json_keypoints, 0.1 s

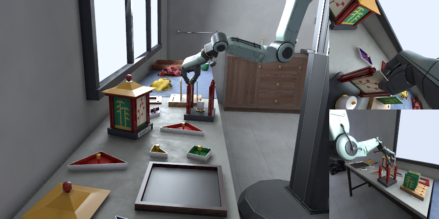R 603 -57 190, -9 -41 -91, 92 -38 8, 0, tips 20 48 149, 31 65 150, 8 66 150, -13 51 67. Base. Camera 943 1405 515, -13 -94 -30, -99 14 0
{"arm": {"points": [613.9, -7.7, 299.2, 593.7, -53.4, 189.7, 612.1, -61.0, 191.3], "thumb": [19.6, 47.7, 148.8], "index": [31.3, 64.8, 150.3], "middle": [8.2, 66.4, 149.6], "ring": [-13.4, 51.4, 67.0]}, "base": [0.0, 0.0, 0.000]}

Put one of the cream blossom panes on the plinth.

{"arm": {"points": [612.7, -7.8, 281.1, 593.1, -53.3, 171.3, 611.5, -61.0, 173.0], "thumb": [20.5, 56.0, 145.8], "index": [30.3, 60.9, 148.8], "middle": [7.6, 62.7, 148.6], "ring": [-13.3, 50.5, 67.6]}, "base": [-0.1, 0.0, 0.000]}
